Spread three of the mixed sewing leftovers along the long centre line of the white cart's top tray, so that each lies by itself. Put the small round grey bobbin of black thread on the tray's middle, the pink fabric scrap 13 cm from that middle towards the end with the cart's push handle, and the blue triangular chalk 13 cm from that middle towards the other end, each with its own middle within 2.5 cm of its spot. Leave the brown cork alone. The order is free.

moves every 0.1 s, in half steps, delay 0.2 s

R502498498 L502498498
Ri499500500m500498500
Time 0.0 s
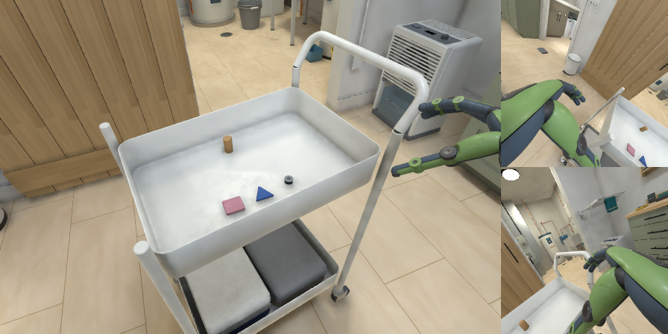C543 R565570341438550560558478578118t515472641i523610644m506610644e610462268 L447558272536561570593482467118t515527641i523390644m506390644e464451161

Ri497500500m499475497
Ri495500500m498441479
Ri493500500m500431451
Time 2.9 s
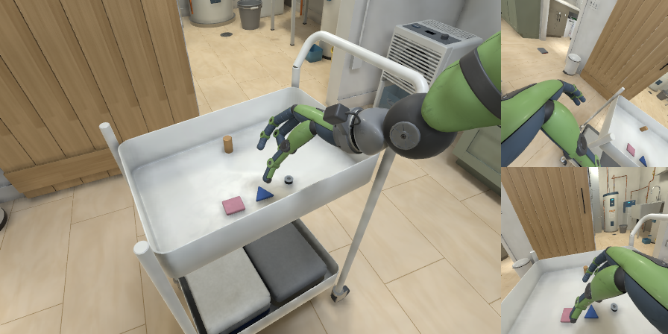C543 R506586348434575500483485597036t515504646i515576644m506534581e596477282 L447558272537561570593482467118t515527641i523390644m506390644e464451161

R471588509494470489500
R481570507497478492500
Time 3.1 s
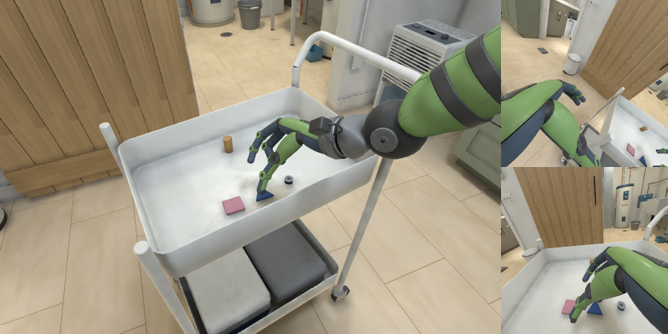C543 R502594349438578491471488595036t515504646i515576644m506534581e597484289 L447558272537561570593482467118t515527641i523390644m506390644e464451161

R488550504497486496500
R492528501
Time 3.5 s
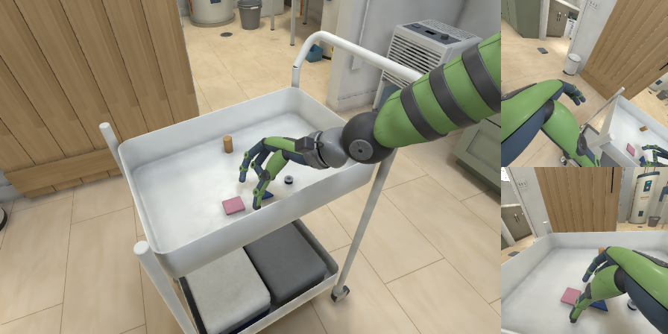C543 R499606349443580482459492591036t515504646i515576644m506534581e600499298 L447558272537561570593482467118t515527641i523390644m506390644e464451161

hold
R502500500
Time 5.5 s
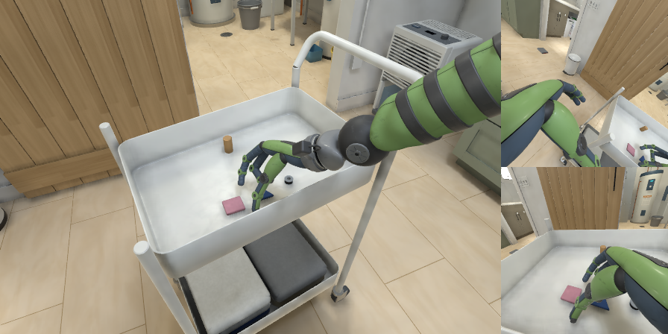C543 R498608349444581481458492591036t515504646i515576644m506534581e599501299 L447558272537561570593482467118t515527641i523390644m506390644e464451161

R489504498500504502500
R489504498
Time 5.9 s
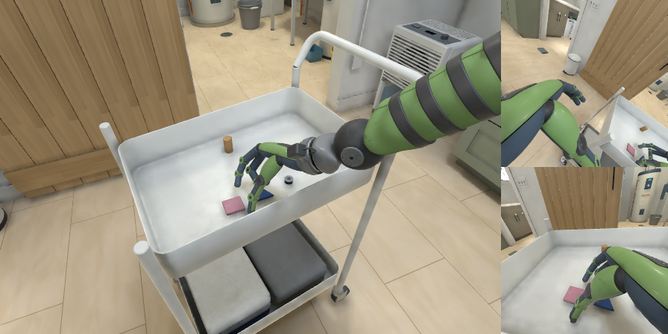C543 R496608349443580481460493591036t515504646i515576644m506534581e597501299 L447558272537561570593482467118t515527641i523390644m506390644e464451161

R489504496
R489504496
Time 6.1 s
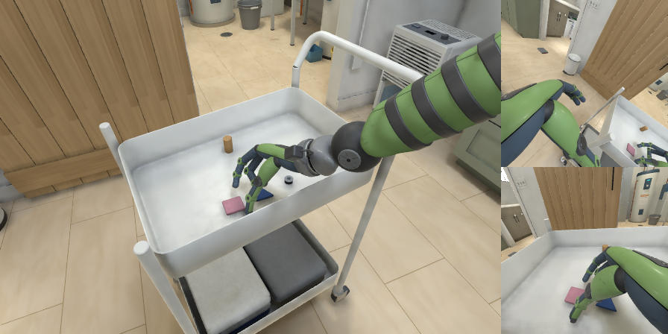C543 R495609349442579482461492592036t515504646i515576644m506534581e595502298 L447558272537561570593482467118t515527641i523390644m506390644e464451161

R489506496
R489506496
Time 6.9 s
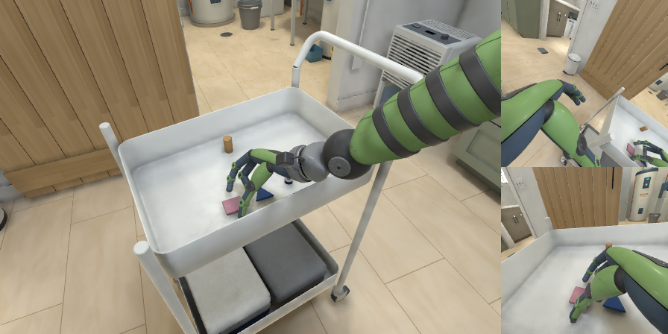C543 R491611348441579482462493592036t515504646i515576644m506534581e592503299 L447558272537561570593482467118t515527641i523390644m506390644e464451161

R502510500
R502510500
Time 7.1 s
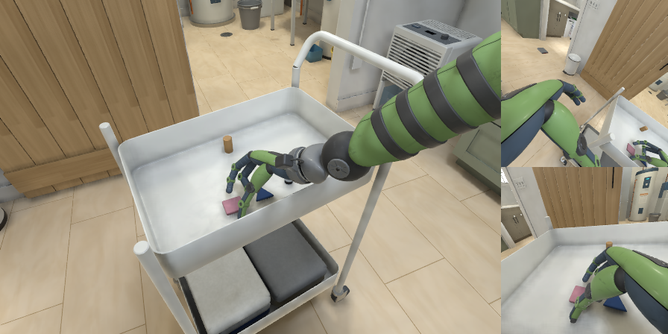C543 R491612348441579482462493592036t515504646i515576644m506534581e591504299 L447558272537561570593482467118t515527641i523390644m506390644e464451161

R502510500
R502498498t499502500
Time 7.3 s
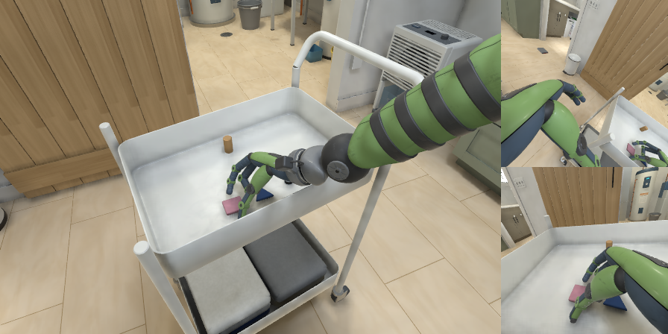C543 R491613348441579482462493592036t515504646i515576644m506534581e591505299 L447558272537561570593482467118t515527641i523390644m506390644e464451161

R502496498
Rt498503500
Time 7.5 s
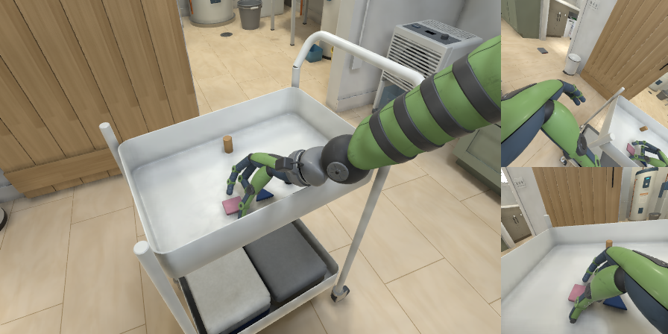C543 R491614348441579482462493592037t516503646i515576644m506534581e591505299 L447558272537561570593482467118t515527641i523390644m506390644e464451161

hold
Rt498503500
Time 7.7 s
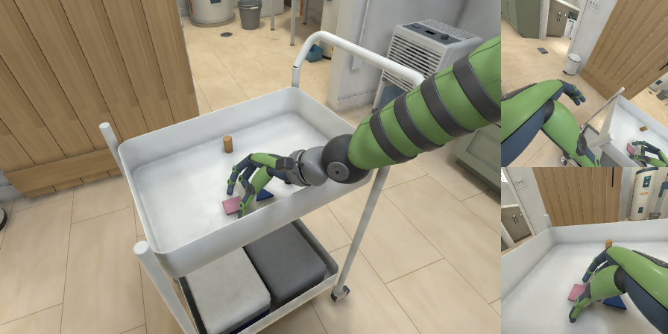C543 R491614348441579482462493592036t516504646i515576644m506534581e591505299 L447558272537561570593482467118t515527641i523390644m506390644e464451161

Rt498502500
Rt498503500i500498500
Rt499507501i500493500
Rt499512501i500488500
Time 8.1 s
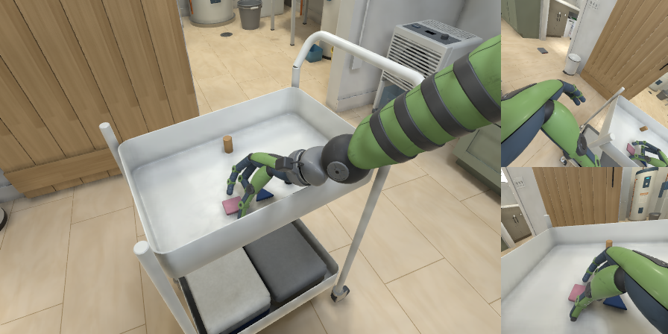C543 R491613348441579482462493592034t516506646i515576644m506534581e591505299 L447558272537561570593482467118t515527641i523390644m506390644e464451161

Rt499512501i500488500
Rt499512500i500488500
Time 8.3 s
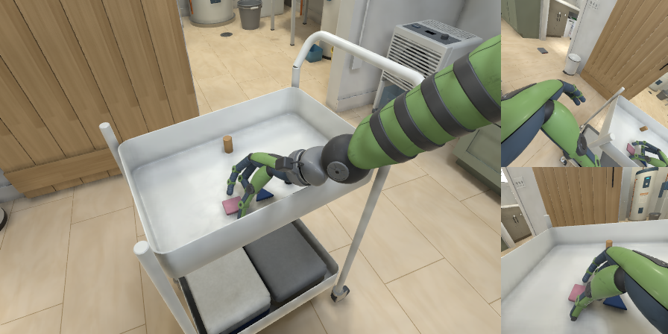C543 R491613348441579482462493592032t515507646i515574644m506534581e591505299 L447558272537561570593482467118t515527641i523390644m506390644e464451161

Rt499511500i500494500
Rt499502500i500497498m500499499
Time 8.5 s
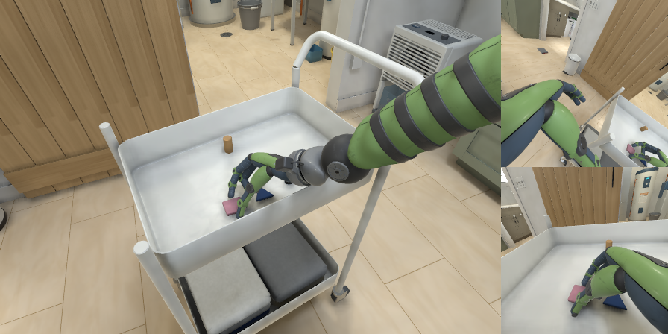C543 R491613348441579482462493592021t516513647i515566644m506534581e591505299 L447558272537561570593482467118t515527641i523390644m506390644e464451161

Rt499503501i501494497m501499497
Rm501500496
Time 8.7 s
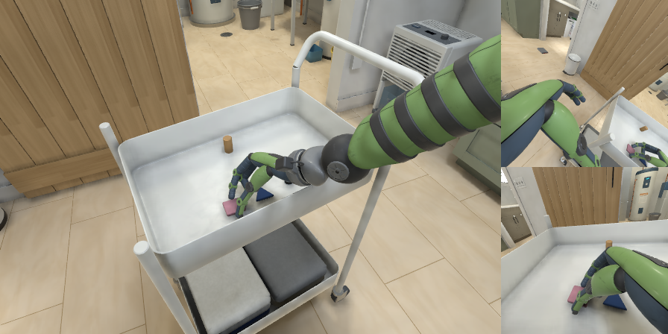C543 R491613348441579482462492592018t516516647i515564645m506534581e591505299 L447558272537561570593482467118t515527641i523390644m506390644e464451161

Rt499507501i500493499m501500496
Rt499508500i500493499m500500496
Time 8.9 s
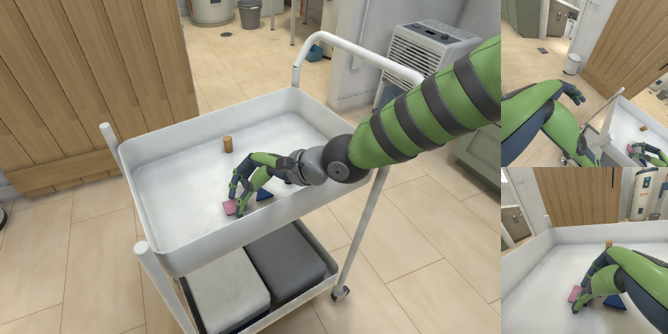C543 R491613348441579482462492592017t516515647i515562643m506534580e591505299 L447558272537561570593482467118t515527641i523390644m506390644e464451161

Rt499509500i500492498m500500496
Rt499510500i501491497m500500496
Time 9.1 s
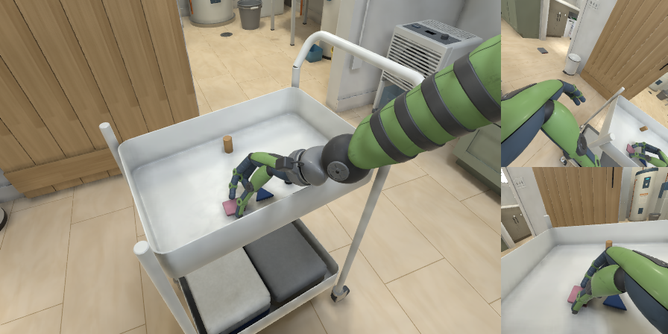C543 R491613348441579482462492592017t516516647i515561643m507534579e591505299 L447558272537561570593482467118t515527641i523390644m506390644e464451161

Ri501490497m500500496
Rt499511501i501489497m500500496
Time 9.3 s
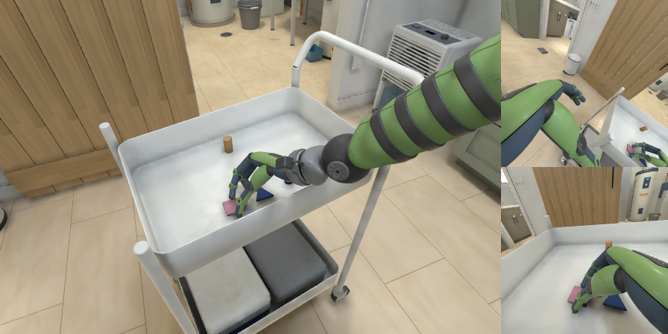C543 R491613348441579482462492592016t516517647i515561644m506535578e591505299 L447558272537561570593482467118t515527641i523390644m506390644e464451161

R502498498t499512500i501488496
R504490499i501488496m501500496
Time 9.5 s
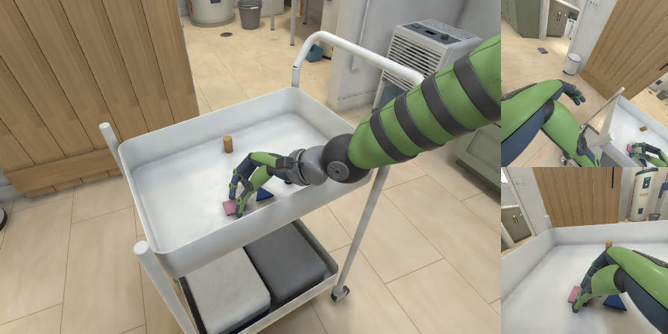C543 R491613348441579482462492592015t516518647i515561643m506535577e591505299 L447558272537561570593482467118t515527641i523390644m506390644e464451161

R509480507
R519468519500502500500t500508501i501490497m501500496
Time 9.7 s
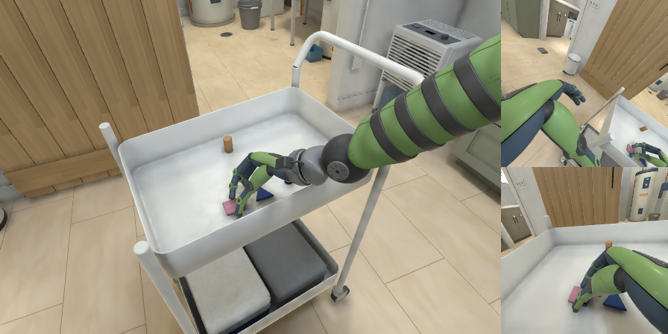C543 R491613348441579482462492592014t516518647i515561644m506535575e591505299 L447558272537561570593482467118t515527641i523390644m506390644e464451161

R534460533500508500500t500503500i501494498
R548460547500518500500m500500496
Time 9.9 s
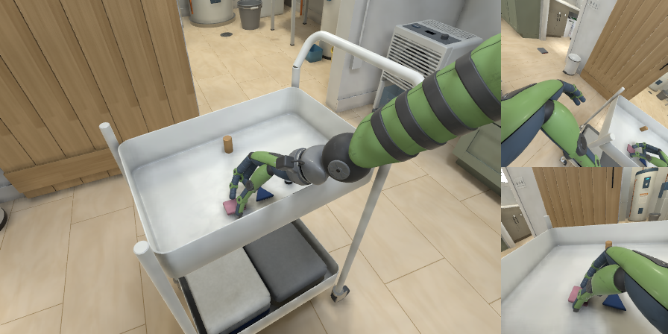C543 R492612348441579482462492592014t516519647i515561644m506535574e592504299 L447558272537561570593482467118t515527641i523390644m506390644e464451161

R560464555500530500500m500500496
R563474558500538500500i500494498
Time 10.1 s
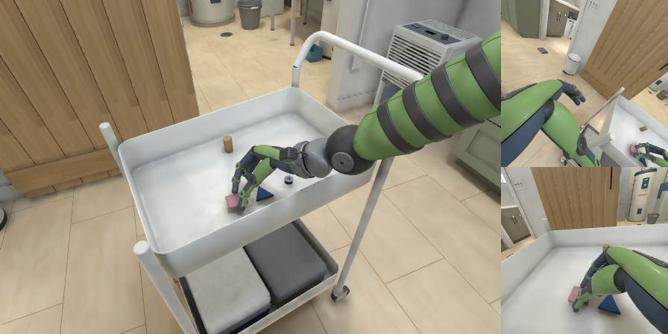C543 R494609351441579483463493593014t516519647i515560644m507535574e594503299 L447558272537561570593482467118t515527641i523390644m506390644e464451161

R563480558500544500500
R563488558500546500500t499506501i500492498m500500497
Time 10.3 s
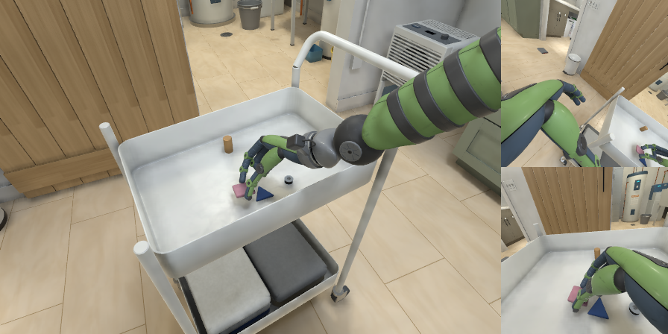C543 R498606355440579487469493595015t516518647i516561644m506536572e595500298 L447558272537561570593482467118t515527641i523390644m506390644e464451161

R563492558500548500500t499507500i501491497
R561498559502548500500t499509501i501490497m501500496
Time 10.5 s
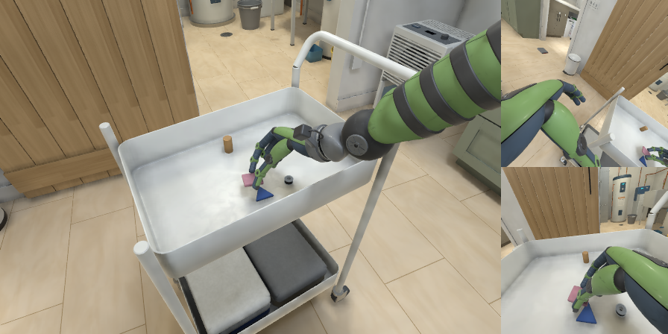C543 R503605361438579493480493598015t516518647i515561644m506536571e592496295 L447558272537561570593482467118t515527641i523390644m506390644e464451161

R560504557502546498500t499511500i501489496
R561510559502544498500t500512501i501488496m501500496
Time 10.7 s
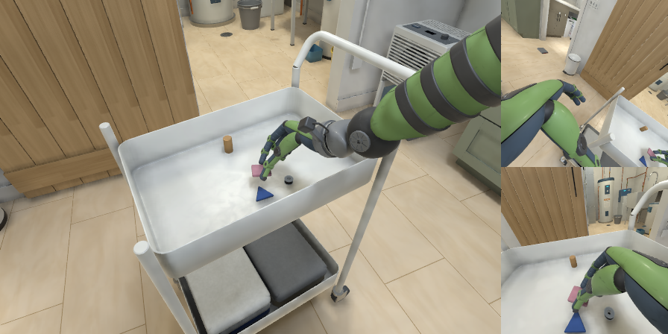C543 R508604366438578501494493600015t516518647i515560644m506536570e588493292 L447558272537561570593482467118t515527641i523390644m506390644e464451161

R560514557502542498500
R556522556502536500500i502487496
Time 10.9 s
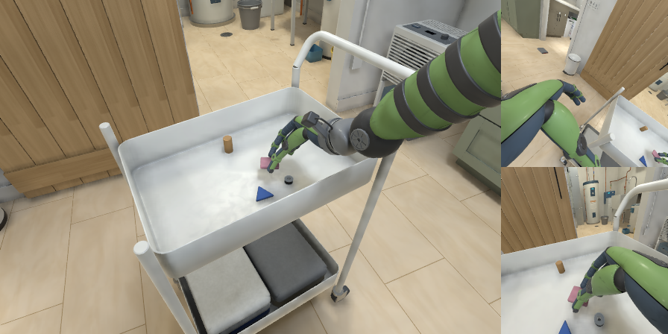C543 R513604371439578510507493600015t516518647i515560644m507536570e583492290 L447558272537561570593482467118t515527641i523390644m506390644e464451161

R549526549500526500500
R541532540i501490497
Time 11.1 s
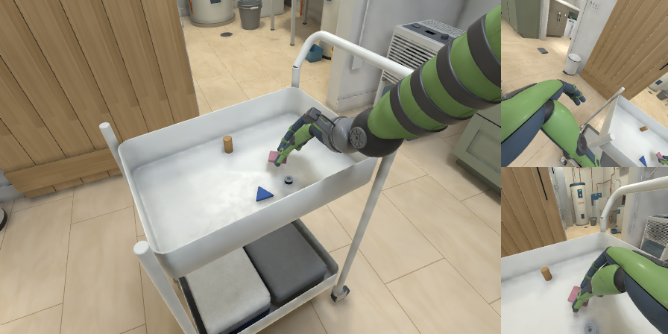C543 R518606377441579517519493598014t516519647i515560644m507536569e578493289 L447558272537561570593482467118t515527641i523390644m506390644e464451161

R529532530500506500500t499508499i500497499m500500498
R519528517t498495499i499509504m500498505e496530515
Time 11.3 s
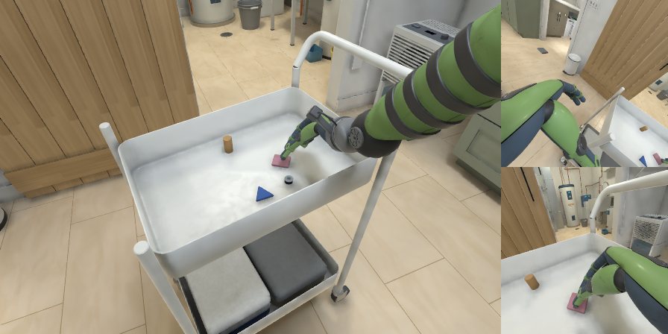C543 R522608382442579523527493596001t517526648i517549640m507536568e575495289 L447558272537561570593482467118t515527641i523390644m506390644e464451161

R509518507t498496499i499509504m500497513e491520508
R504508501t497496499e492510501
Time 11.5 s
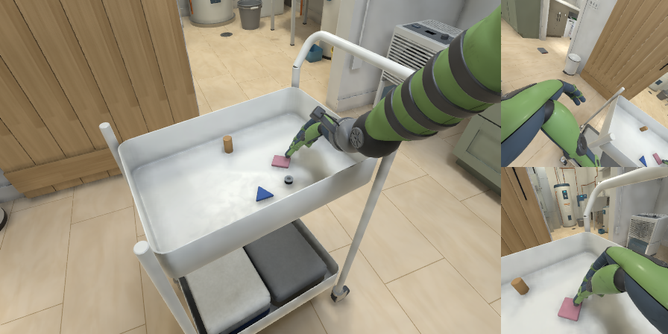C543 R525610385443579524530493595000t517529648i516548640m507537568e576498291 L447558272537561570593482467118t515527641i523390644m506390644e464451161

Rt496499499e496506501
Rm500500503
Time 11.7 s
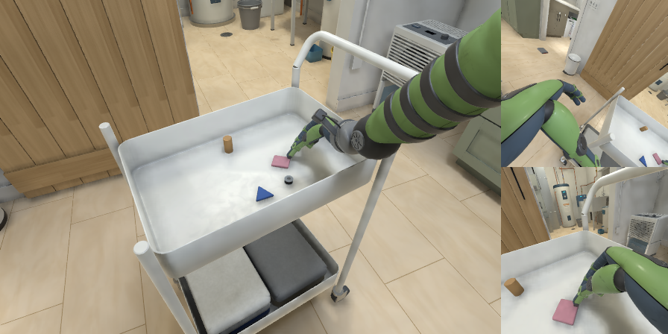C543 R526612386443578524530493595004t518525647i516554643m507535572e575499291 L447558272537561570593482467118t515527641i523390644m506390644e464451161

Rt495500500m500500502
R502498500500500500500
